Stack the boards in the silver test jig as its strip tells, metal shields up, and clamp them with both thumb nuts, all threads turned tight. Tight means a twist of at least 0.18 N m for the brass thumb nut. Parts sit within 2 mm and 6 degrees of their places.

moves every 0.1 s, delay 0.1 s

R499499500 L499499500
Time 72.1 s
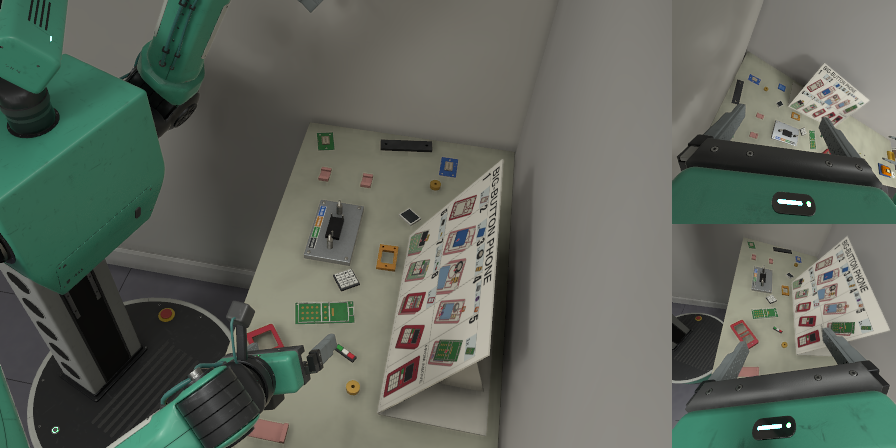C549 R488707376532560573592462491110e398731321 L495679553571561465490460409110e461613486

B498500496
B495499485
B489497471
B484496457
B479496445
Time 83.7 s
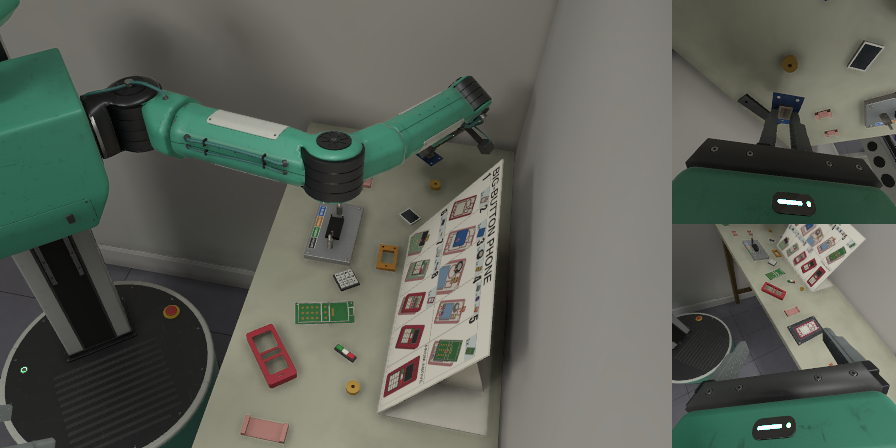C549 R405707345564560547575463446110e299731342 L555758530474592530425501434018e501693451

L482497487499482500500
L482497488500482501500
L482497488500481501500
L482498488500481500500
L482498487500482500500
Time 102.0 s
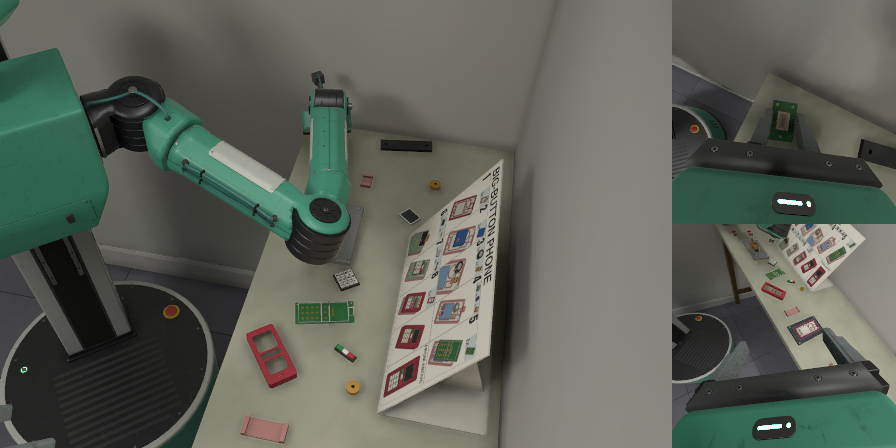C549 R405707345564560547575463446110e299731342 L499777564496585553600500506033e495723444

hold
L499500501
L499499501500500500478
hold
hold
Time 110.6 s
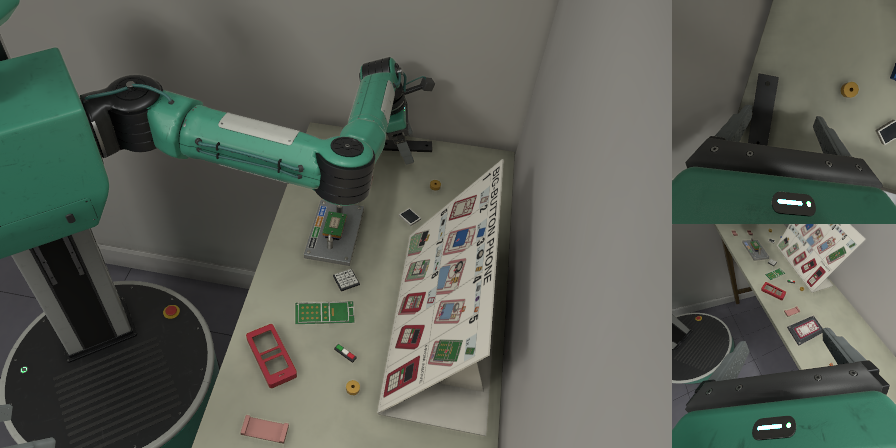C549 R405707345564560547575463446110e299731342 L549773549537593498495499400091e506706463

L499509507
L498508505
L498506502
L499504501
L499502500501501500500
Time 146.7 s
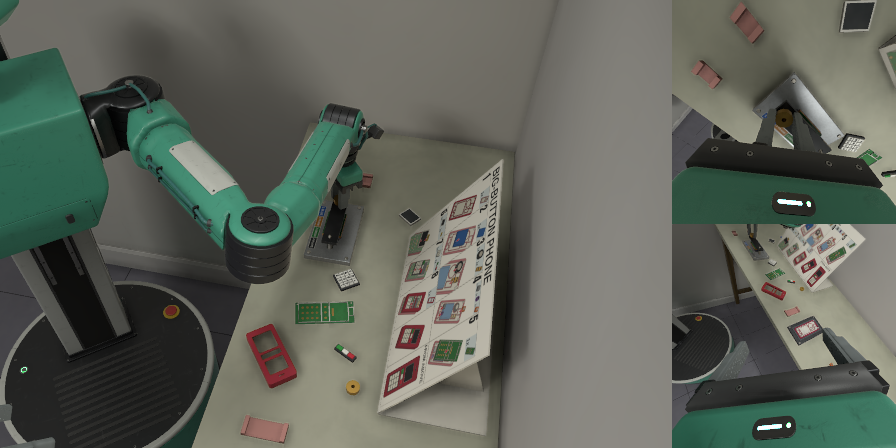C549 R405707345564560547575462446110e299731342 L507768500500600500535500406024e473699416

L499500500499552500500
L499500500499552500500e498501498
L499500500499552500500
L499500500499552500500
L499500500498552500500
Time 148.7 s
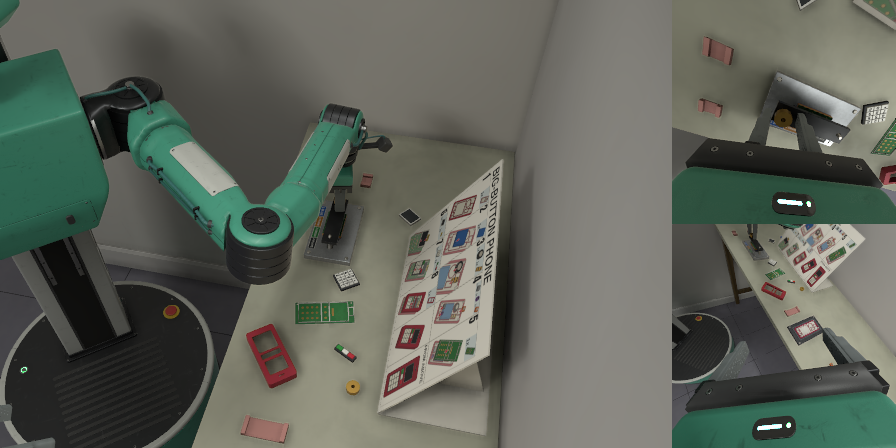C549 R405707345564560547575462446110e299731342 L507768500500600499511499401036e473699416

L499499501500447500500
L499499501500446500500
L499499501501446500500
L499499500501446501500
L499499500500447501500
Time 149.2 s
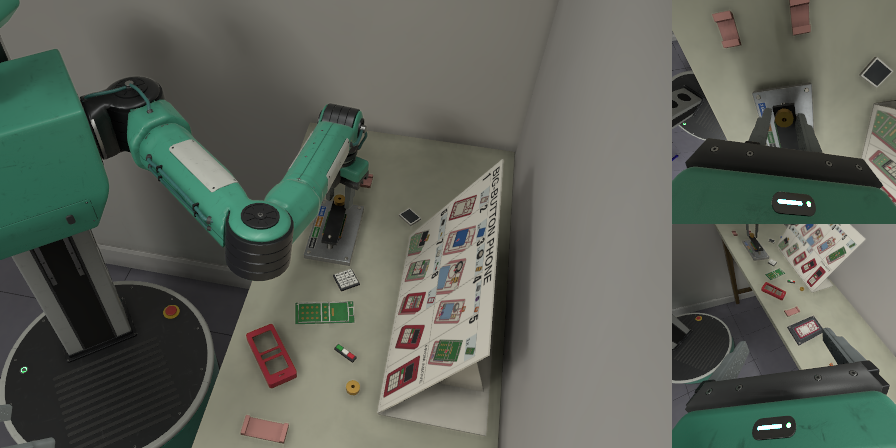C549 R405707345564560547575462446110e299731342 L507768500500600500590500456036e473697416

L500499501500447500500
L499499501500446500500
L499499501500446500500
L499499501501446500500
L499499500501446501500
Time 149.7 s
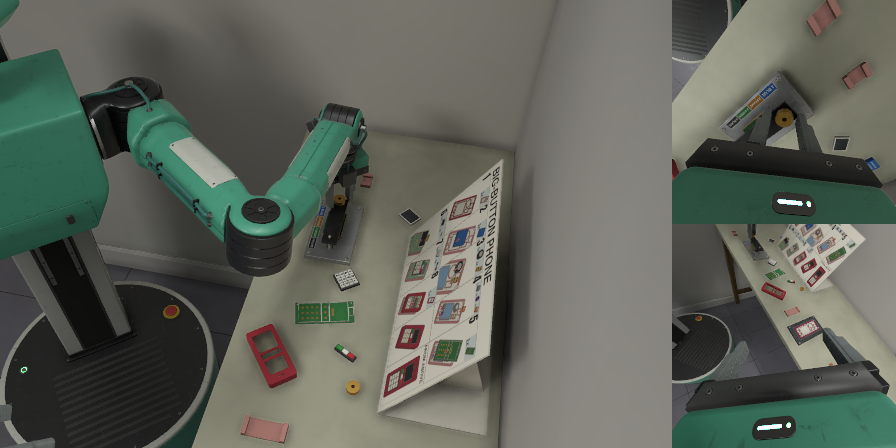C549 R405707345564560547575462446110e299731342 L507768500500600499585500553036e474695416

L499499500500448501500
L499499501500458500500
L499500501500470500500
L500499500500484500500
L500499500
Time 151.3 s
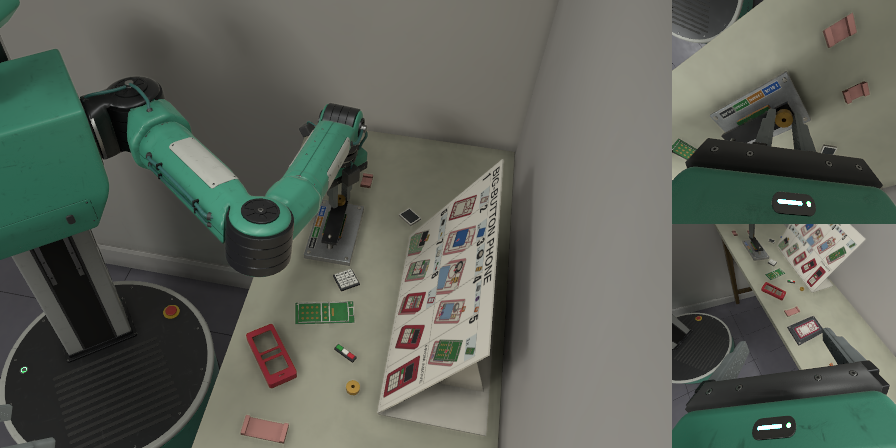C549 R405707345564560547575462446110e299731342 L507768500500600500584500554025e474695416

L499499499499554500500
L499499499499553500500
L499499499499553500500
L499499499499554500500
L499499499499554500500
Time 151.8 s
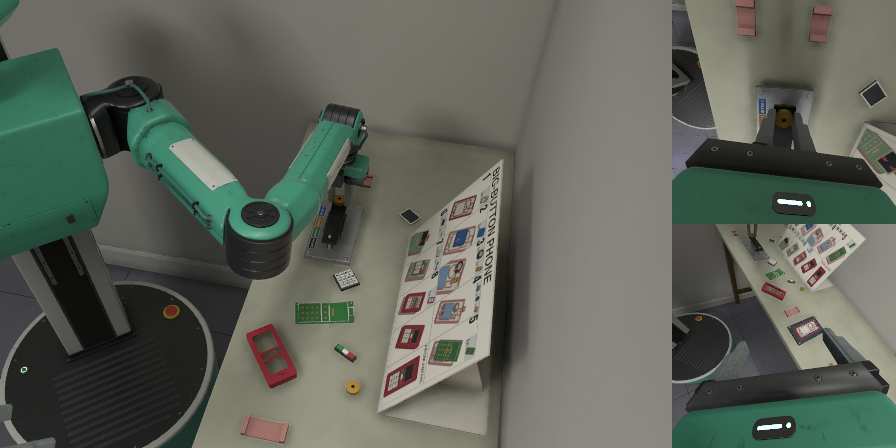C549 R405707345564560547575463446110e299731342 L507768500500600500591500459025e473696416

L499499499499554500500
L499499500499553500500
L498499500499553500500
L498499500499553500500
L498499500498554500500
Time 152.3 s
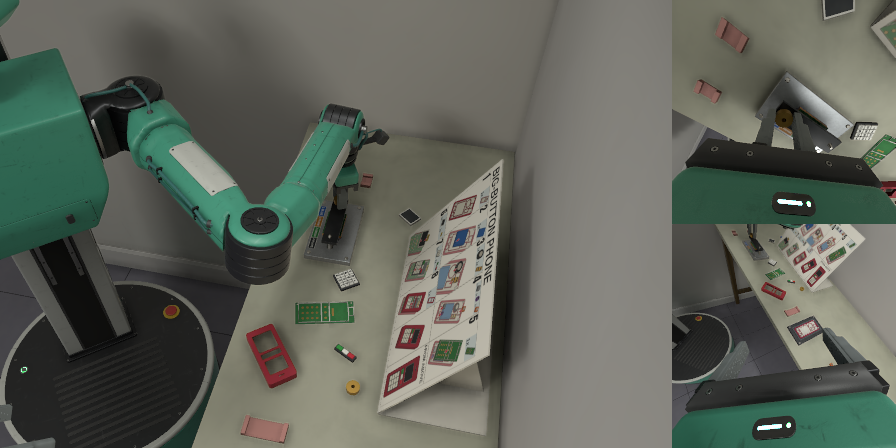C549 R405707345564560547575463446110e299731342 L507768500500600501514501401025e473699415

L499499500498554500500
L499500500499553500500
L499500500499553500500
L499500500499553500500
L499500500499551500500
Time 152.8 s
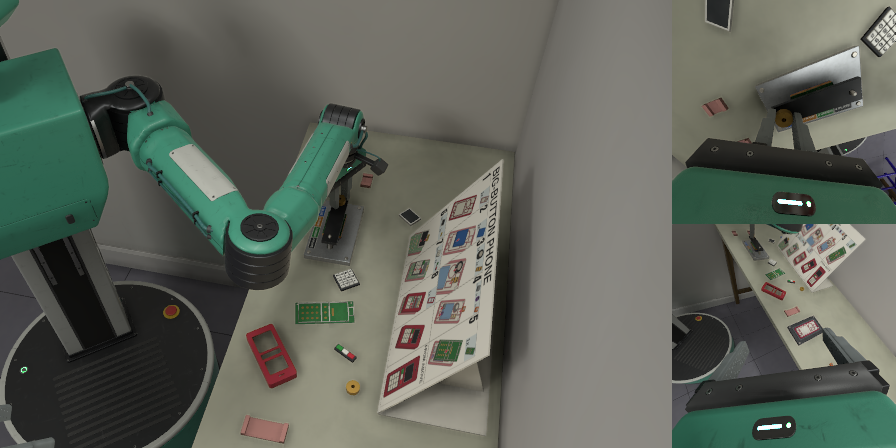C549 R405707345564560547575462446110e299731342 L507768500500600500424500435025e473702415

L499500500499543500500
L499499500499529500512
L499499500499504500500
L499499501500479500500e500493500
L499500501500462500500
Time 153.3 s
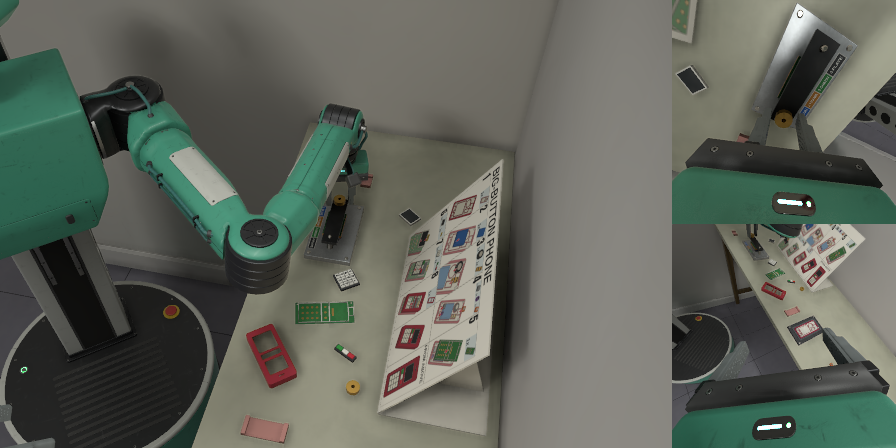C549 R405707345564560547575463446110e299731342 L507768500500600499401500489037e473704415

L499499501500452500500
L499499501500449501500
L499499501500449501500
L500499501501449500500
L499499501501448500500
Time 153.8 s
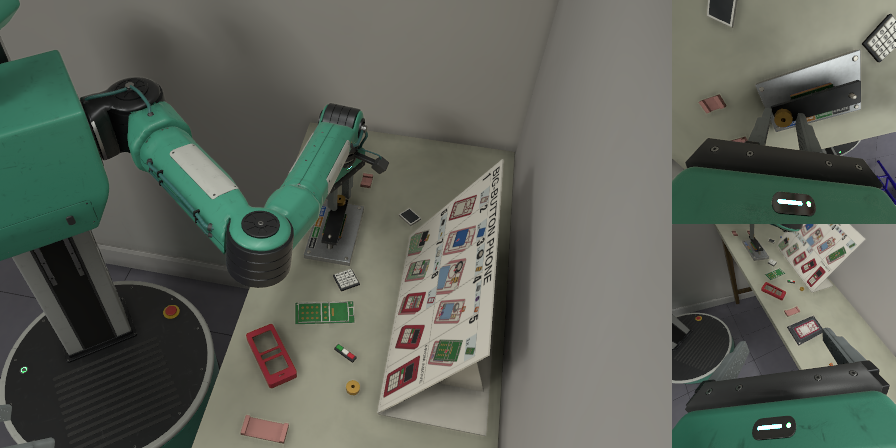C549 R405707345564560547575462446110e299731342 L507768500499600499442499418037e473701416

L499499500500448500500
L499499500500448500500
L499500501500449500500
L499500501500448500500
L500499501501448501500
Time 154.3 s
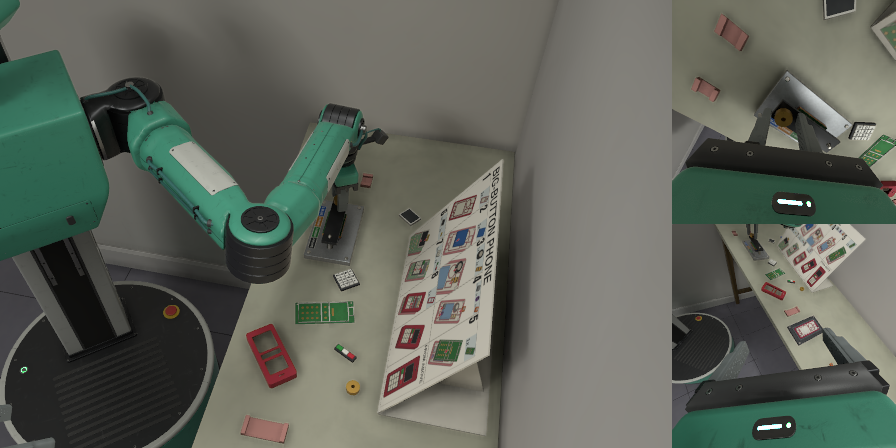C549 R405707345564560547575462446110e299731342 L507768500500600499535499406037e473698416

L500499500501449501500
L499499500500449500500
L498499501500448500500
L499499501500448500500
L500499501500449500500e499495499
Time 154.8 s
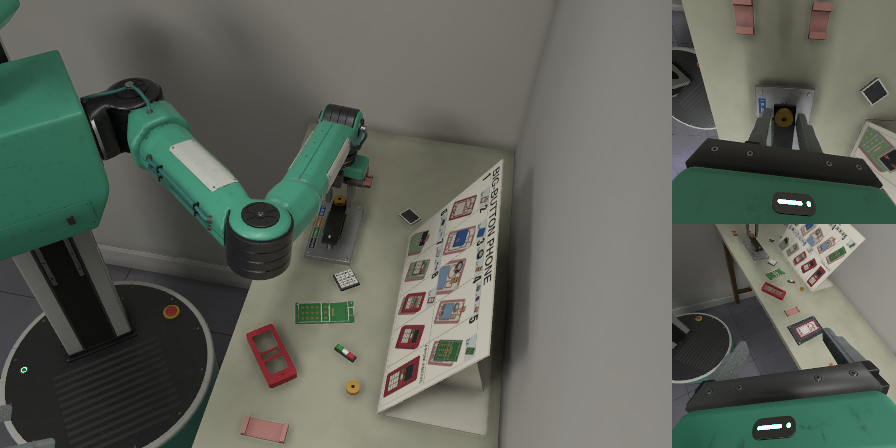C549 R405707345564560547575462446110e299731342 L507768500500600499597500476037e474696416

L499499501500449501500
L499499500500448501500
L499500500501448501500
L499499500501450500500
L499499501500459500500
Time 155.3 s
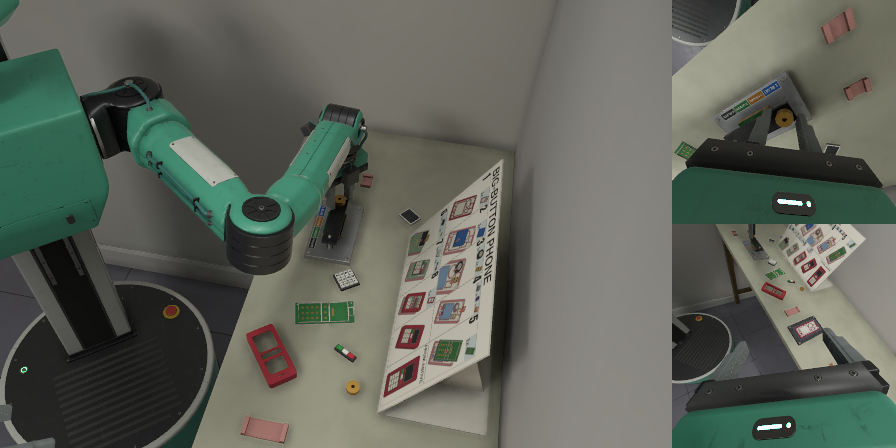C549 R405707345564560547575463446110e299731342 L507768500499600500575501566037e474694416

L499499501500471500500
L500499501500484500500
hold
hold
hold
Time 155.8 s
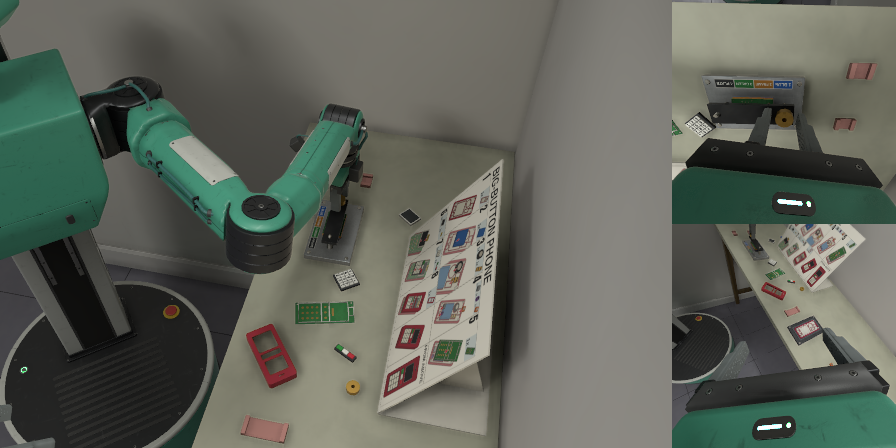C549 R405707345564560547575462446110e299731342 L507768500500600500537500593037e474693417

L499499500500512500479
L499499500500526500500
L499499501499537500500
L499500501499544500500
L499500501500547499500
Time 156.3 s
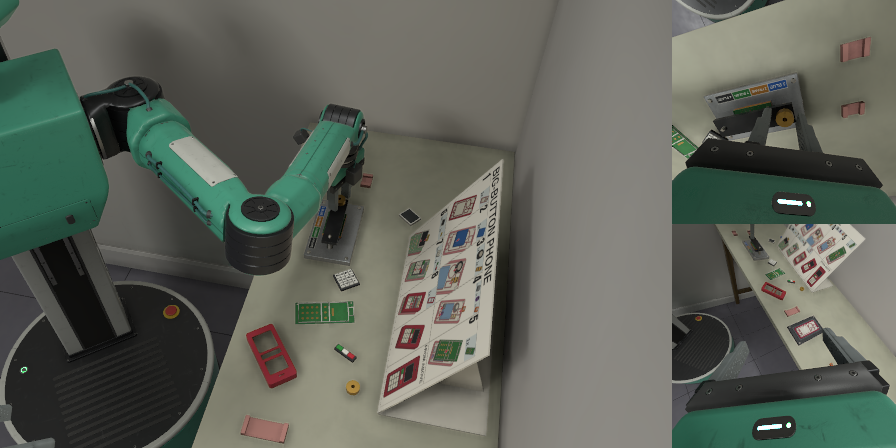C549 R405707345564560547575462446110e299731342 L507768500499600499566501575037e474694417

L499500500500548499500
L499500500499549500500
L499500500499547500500
L499500500500538500500
L499500500500527500500
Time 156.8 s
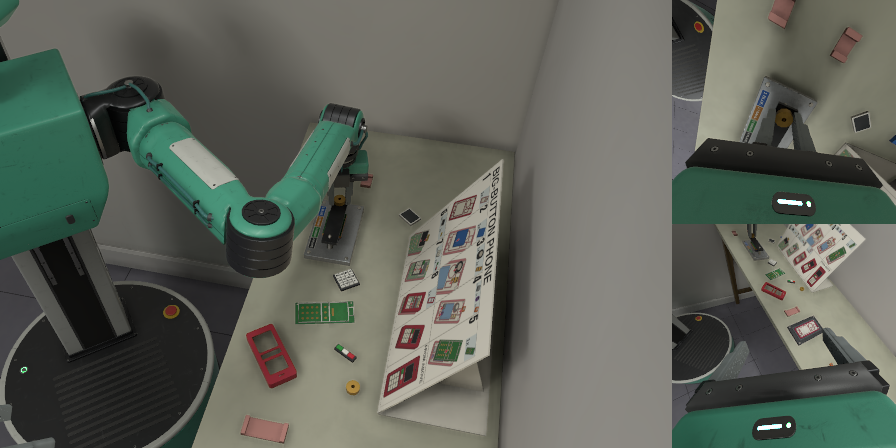C549 R405707345564560547575462446110e299731342 L507768500500600499600500497025e474696416

L499500500500515500500
hold
hold
L499500500499504500500
L499500500499509500500
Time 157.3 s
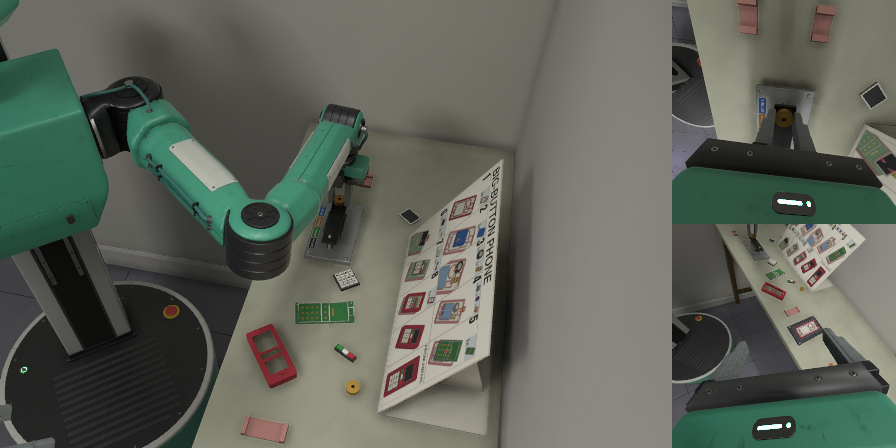C549 R405707345564560547575462446110e299731342 L507768500499600500596501470025e473697416

L499500500500513500500
L499499500500515499500
L499499500499516500500
L499499500499517500500
L499499500499517500500
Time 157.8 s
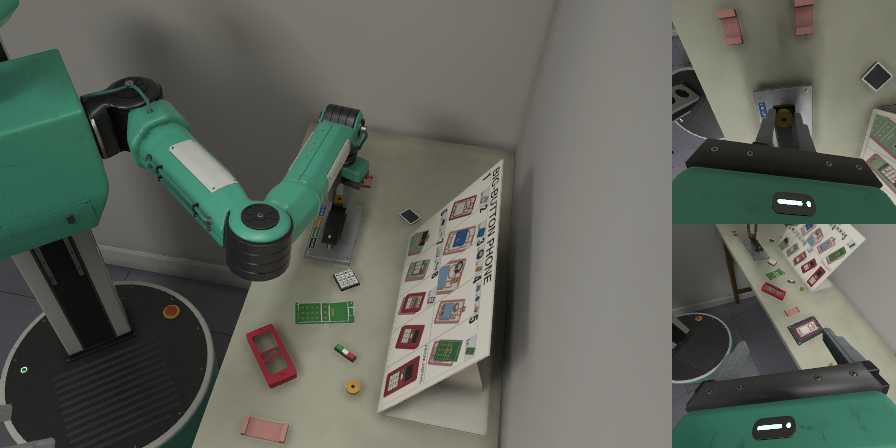C549 R405707345564560547575463446110e299731342 L507768500499600500586500448025e473697416

L499499500500517499500
L499499500500517499500
L499499500499517500500
L499499500499517500500
L499499500499517500500
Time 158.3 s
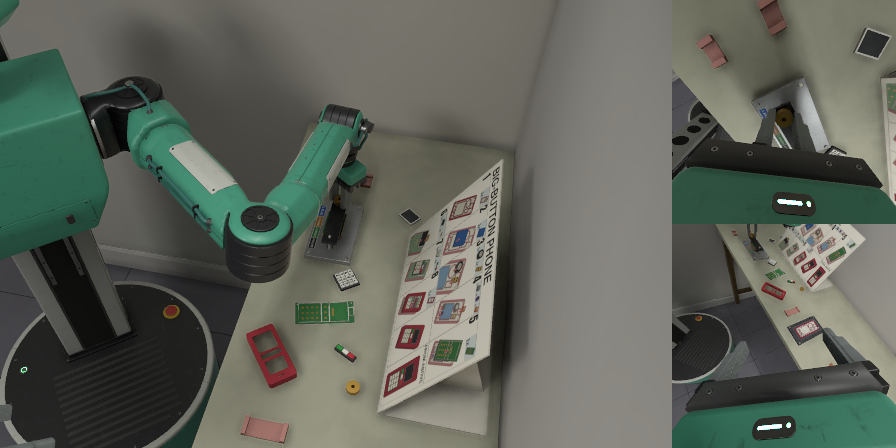C549 R405707345564560547575462446110e299731342 L507768500500600500564500424025e473698416

L499499500499517500500e499499499
L499499500499518499500
L499499500500518499500
L500499500500517500500
L500499500500513500500
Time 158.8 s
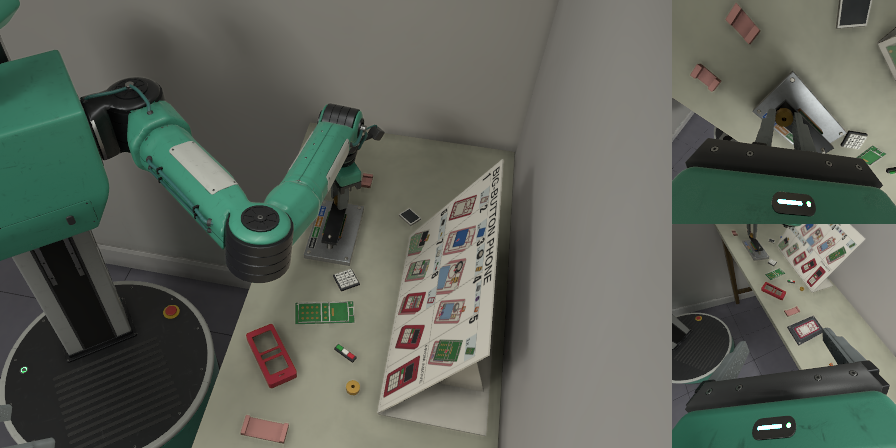C549 R405707345564560547575462446110e299731342 L507768500500600500537500407025e473698416

L500499500499509500500
L500499500499506499500
L500499500500505499500
L500499500500506500500
L500499500500507500500
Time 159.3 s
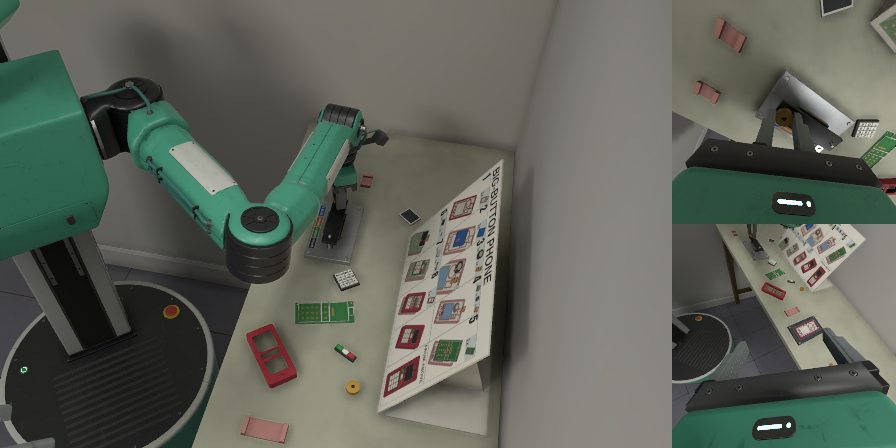C549 R405707345564560547575462446110e299731342 L506768500500600500521500402024e473699416

L500499500500511500500
L500499500499514499500
L499499500500499500500
hold
hold
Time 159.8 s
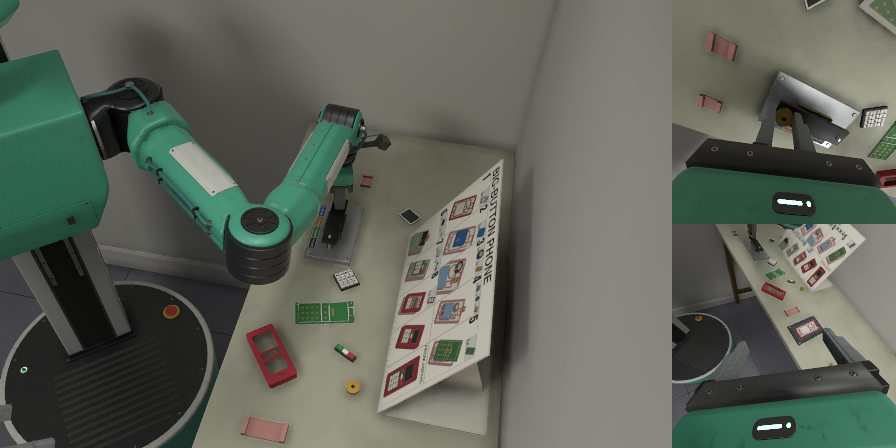C549 R405707345564560547575462446110e299731342 L506768500499600500509500400024e473699416

hold
hold
L499499500500505500500
L499499500500510500500
L499499500500508500500
hold
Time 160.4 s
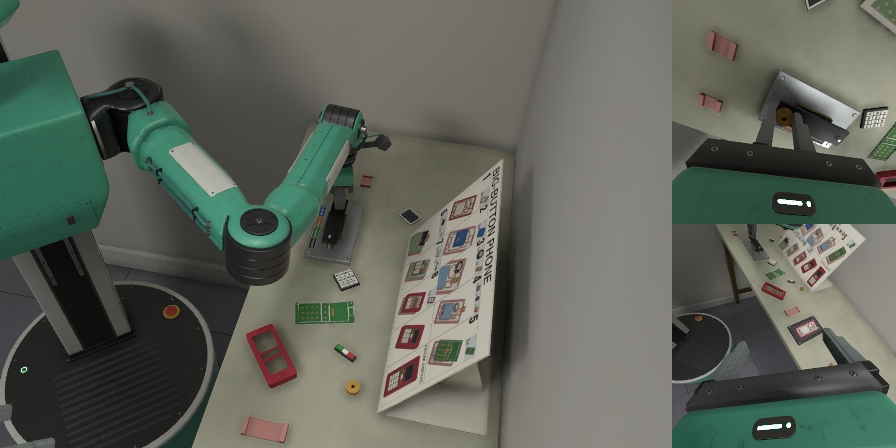C549 R405707345564560547575462446110e299731342 L506768500499600500505501400024e473699415

hold
L500499500499501500512
hold
hold
L499499501
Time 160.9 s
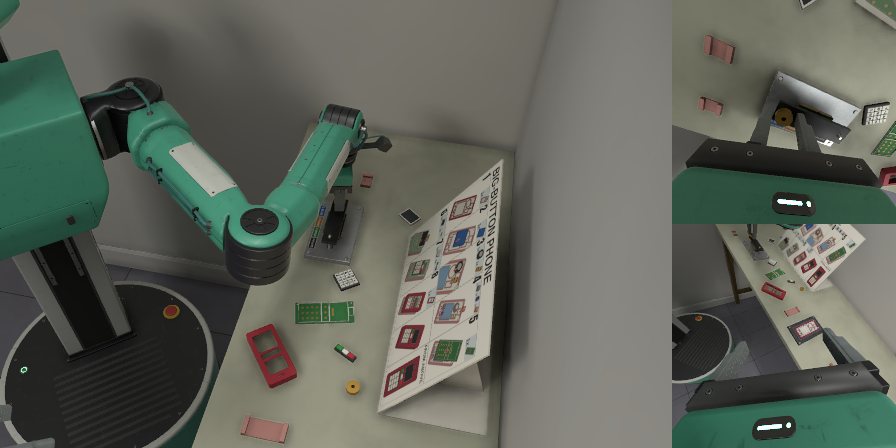C549 R405707345564560547575462446110e299731342 L507768500499600500502500400036e473699416

hold
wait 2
L500489499
L501479494500499500503
L506479478500496500500
L512484461500494500500
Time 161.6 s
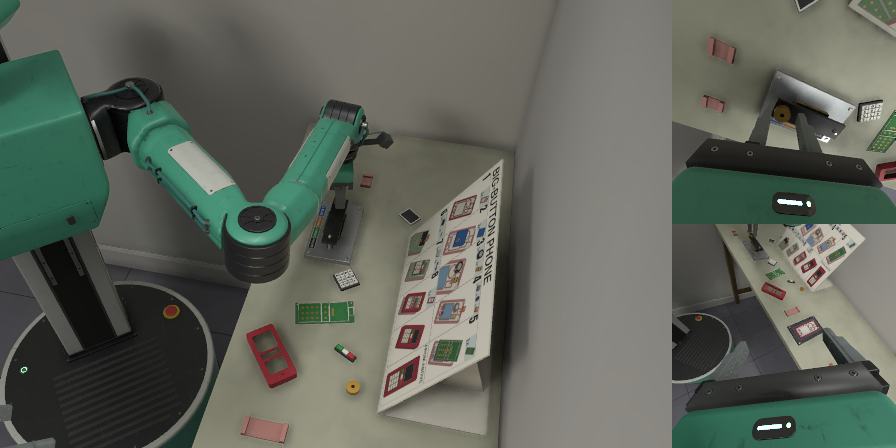C549 R405707345564560547575463446110e299731342 L507763499499600500502500400039e472697415

L516490451500493500500
L516495448500493500500
L516498448500493499500
L517499449500494499500
L517499449500494500500
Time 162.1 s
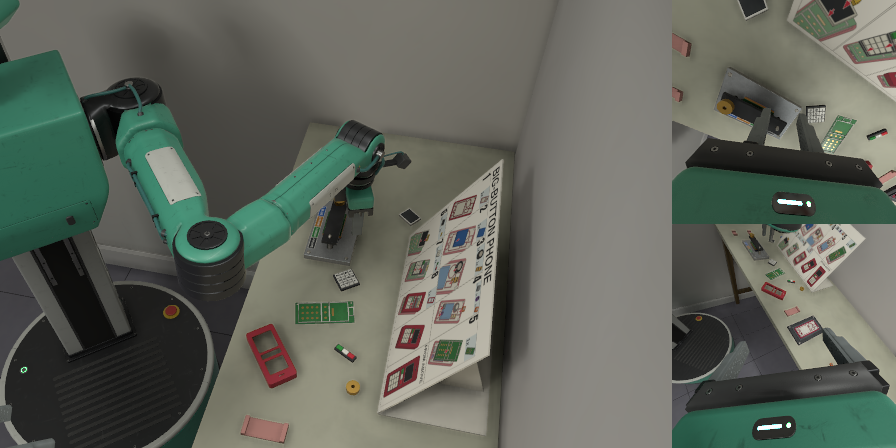C549 R405707345564560547575463446110e299731342 L515759473500600500515500401039e455695404

L517499449499493500500
L515499449499493500500
L513500448500493500500
L510500447500493499500
L507499447499493499500
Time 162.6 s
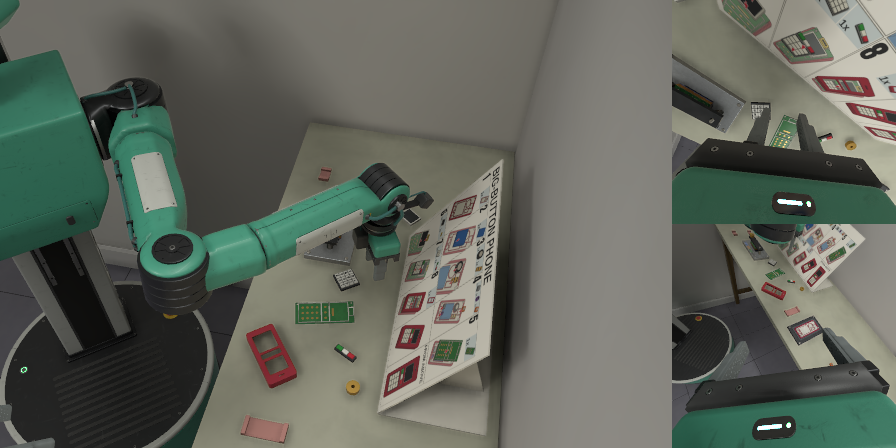C549 R405707345564560547575462446110e299731342 L524759445499600500527501404039e444696400

L502498447499495500500
L496499447500496500500
L488500448
L481500450
L476505453
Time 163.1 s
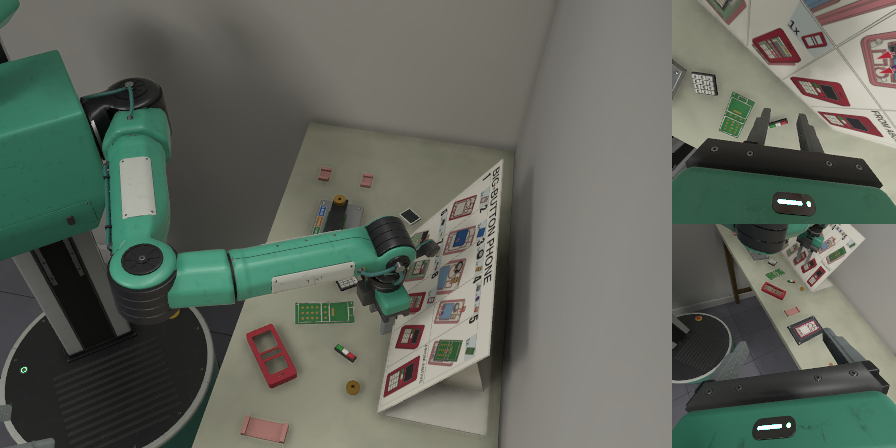C549 R405707345564560547575462446110e299731342 L523759415500600501535501406039e433697397

L476513457e477492497
L481523468e487483499
L488527479e497485501
L494526490e500499500
L498519497e503506500
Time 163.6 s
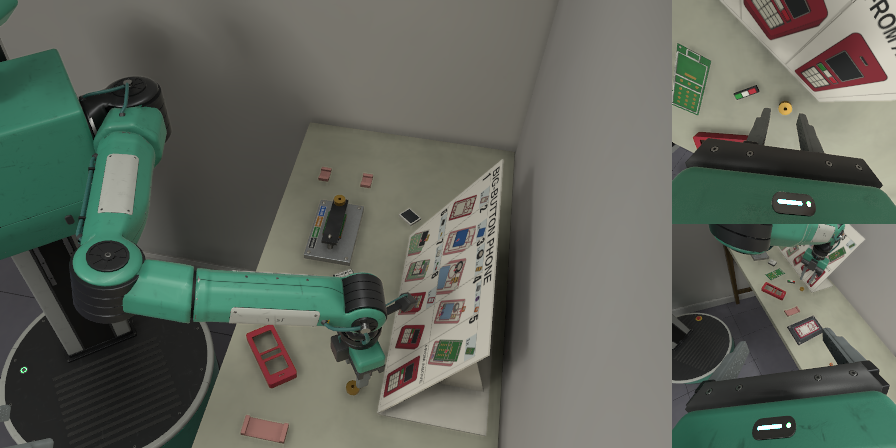C549 R404707345564560547575462446110e299731342 L513768394500600500535500406039e422693395

L500508501e503504500
L499503502
hold
hold
hold
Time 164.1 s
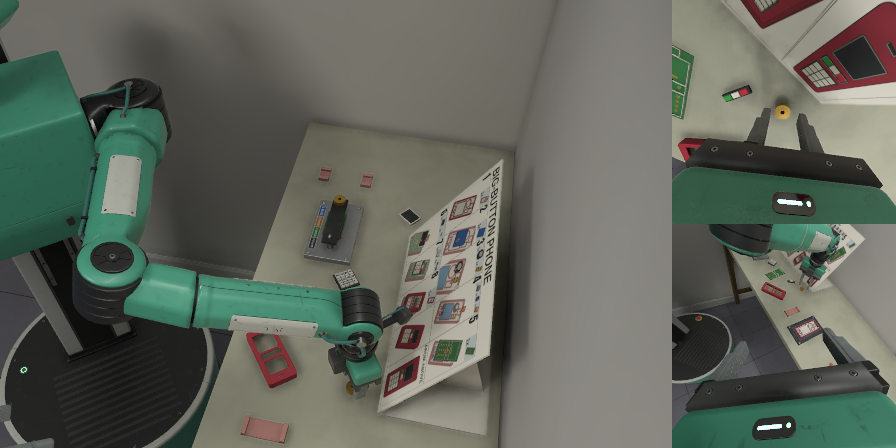C549 R404707345564560547575462446110e299731342 L512773393500600500535500406039e422694395

L500505501
L499509502500501500500
L498510502
L499507502
L500506501
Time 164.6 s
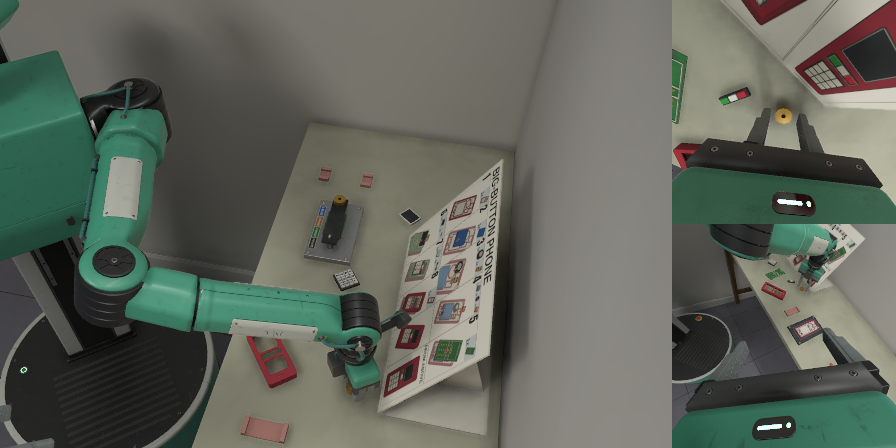C549 R404707345564560547575462446110e299731342 L512777394500600500534500406039e422696395

L500506501
L499504501
hold
hold
L500499501500500500478
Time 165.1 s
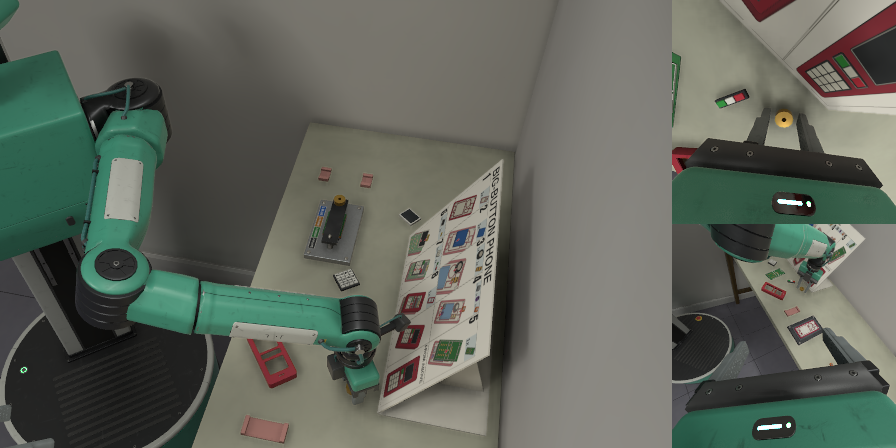C549 R404707345564560547575462446110e299731342 L512779394500600500534500406039e423697395

hold
hold
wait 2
L500500501499500500490
hold
hold
